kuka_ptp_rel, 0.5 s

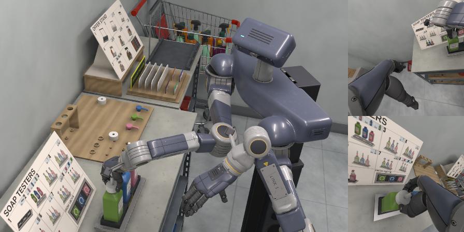R joints -66 82 77 54 -112 -86 75, 546 24 186, 0 -1 -100, 45 -89 1, 34, tips 15 21 124, 24 71 125, 6 69 125, -10 42 56, -22 42 51. L joints 79 82 -30 116 87 -116 26, 348 352 380, 0 0 -100, -100 0 0, 96, tips 15 12 123, 21 -106 124, 4 -106 125, -13 -107 122, -28 -104 102. Torso joints 635. Base. Camera 745 1159 1286, -27 -77 -57, -95 29 6

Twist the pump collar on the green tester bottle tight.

R: PTP_REL {A1 6.21, A2 1.62, A3 -0.08, A4 -11.44, A5 -1.02, A6 -10.45, A7 17.08}
R: GRIP(19.8)
L: PTP_REL {A1 0.12, A2 0.00, A3 0.16, A4 0.06, A5 0.16, A6 -0.08, A7 -0.01}
